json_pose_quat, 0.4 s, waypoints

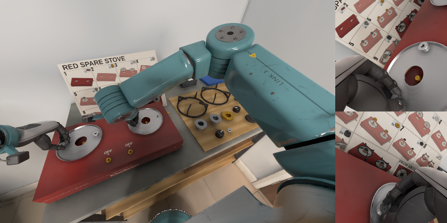R 503 -17 912, 2 3 -100, 92 -38 1, 3, tips 13 35 123, 21 60 126, 5 47 121. L 501 236 913, 2 4 -100, -93 37 -1, 7, tips 21 -35 124, 23 -56 125, 5 -58 125. Base. Head -23 46. Camera 179 -32 1276, 64 -27 -72, -39 -92 0
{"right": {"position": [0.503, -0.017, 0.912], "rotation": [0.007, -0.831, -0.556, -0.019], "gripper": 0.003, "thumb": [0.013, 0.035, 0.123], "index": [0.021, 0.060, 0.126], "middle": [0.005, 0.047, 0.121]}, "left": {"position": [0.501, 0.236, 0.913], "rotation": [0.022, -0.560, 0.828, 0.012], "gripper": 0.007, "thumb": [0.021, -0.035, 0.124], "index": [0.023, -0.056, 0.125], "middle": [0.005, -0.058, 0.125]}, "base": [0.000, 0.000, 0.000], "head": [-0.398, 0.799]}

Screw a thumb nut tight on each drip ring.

{"right": {"position": [0.504, -0.014, 0.914], "rotation": [0.012, -0.851, -0.525, -0.020], "gripper": 0.000, "thumb": [0.027, 0.062, 0.111], "index": [0.020, 0.038, 0.116], "middle": [0.006, 0.045, 0.119]}, "left": {"position": [0.501, 0.237, 0.913], "rotation": [0.022, -0.525, 0.851, 0.011], "gripper": 0.000, "thumb": [0.008, -0.060, 0.112], "index": [0.021, -0.045, 0.120], "middle": [0.005, -0.044, 0.118]}, "head": [-0.396, 0.800]}
